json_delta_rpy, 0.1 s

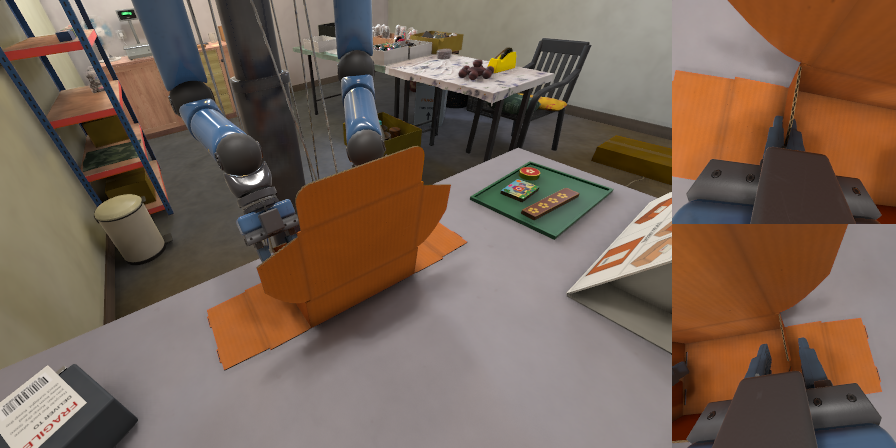R 497 -198 90, 61 1 -79, 1 -100 -1, 41. L 497 37 21, 47 0 -88, 0 -100 0, 6. Base. Camera 891 -288 495, -71 34 -61, 49 87 -9

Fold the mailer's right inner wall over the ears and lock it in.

{"right": {"position": {"x": 0.7, "y": -8.2, "z": 4.0}, "rotation": {"roll": 0.0, "pitch": 3.7, "yaw": -0.2}, "grip": 0.78}, "left": {"grip": 0.04}}
